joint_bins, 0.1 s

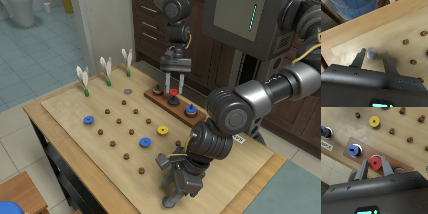R joints 110 4 -112 117 -54 -14 -24, 467 31 95, 30 30 -91, 70 -71 0, 37. L joints 96 33 -113 61 -49 14 -86, 734 330 54, 36 -22 -91, -51 -86 0, 50. Torso joints 616. Base. Camera 969 605 648, -47 -61 -64, -80 61 0

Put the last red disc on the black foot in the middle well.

128 128 128 128 128 128 128 76 128 128 128 127 128 129 128 116 128 128 128 128
